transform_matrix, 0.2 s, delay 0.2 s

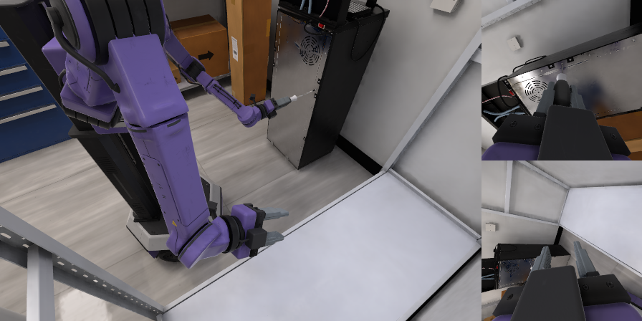R 440 -444 817, 81 31 -50, -21 -64 -74, 47. L 601 243 655, 89 46 0, -23 44 -87, 29. Base. Camera 354 -671 1312, 2 65 -76, 100 -6 -3
right matrix: 0.553 -0.212 0.806 0.440 -0.700 -0.642 0.312 -0.444 0.451 -0.737 -0.504 0.817; gripper: 0.047
left matrix: 0.402 -0.226 0.887 0.601 -0.772 0.438 0.461 0.243 -0.492 -0.870 0.002 0.655; gripper: 0.029
base: 0.000 0.000 0.000

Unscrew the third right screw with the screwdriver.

right matrix: 0.553 -0.212 0.806 0.440 -0.700 -0.642 0.312 -0.444 0.451 -0.737 -0.504 0.818
left matrix: 0.065 -0.446 0.893 0.601 -0.114 0.885 0.451 0.242 -0.991 -0.131 0.007 0.656; gripper: 0.020
